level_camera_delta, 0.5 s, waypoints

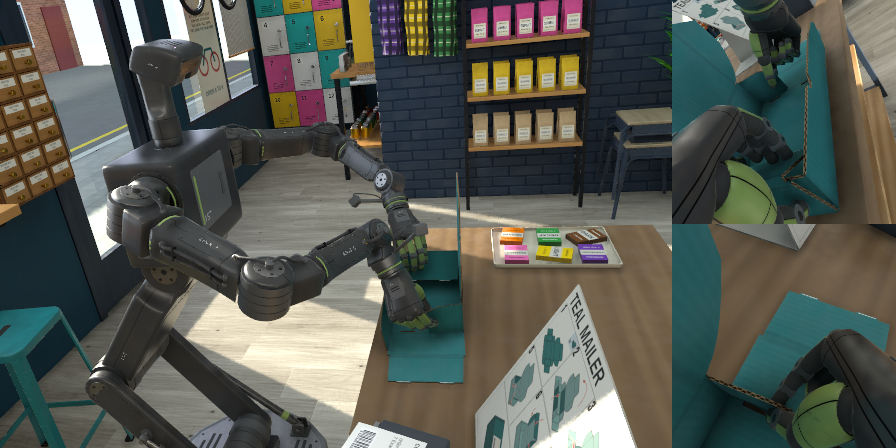R 127 668 964, 53 82 21, -7 29 -95, 0, tips 16 37 123, 18 48 121, 6 45 62, -11 43 56, -22 41 51. L 97 649 1195, 7 97 -22, -14 22 96, 41, tips 15 -22 124, 21 -74 125, 4 -81 125, -12 -91 122, -27 -88 110. Base. Camera 1523, -5 40 92, 99 12 0

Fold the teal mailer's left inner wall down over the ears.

R498511500500500502500t504531485i503481490m500500501r500500500l500500500 L503511500520500498488t501495499i500501500m500503500r500500500l499497499 B500500500
